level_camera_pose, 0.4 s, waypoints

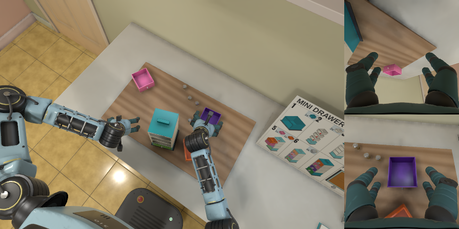R 154 921 325, 32 73 61, 89 0 -46, 97, tips 18 -57 131, 19 57 131, -19 57 131, -19 -56 131. L -209 899 311, -1 87 50, -100 -1 0, 96, tips 19 56 131, 19 -56 131, -19 -56 131, -19 56 131. Base. Camera 1855, 0 93 36, 100 0 0
R538730331532573561589500454097t500500500i500500500m500500500r500500500 L448725328499587550400499500096t500500500i500500500m500500500r500500500 B500500500

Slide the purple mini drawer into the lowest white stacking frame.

R539730331532573561589500454097i500501500 L446714346494587549401500489098t500501500i500499500m500499500r500501500
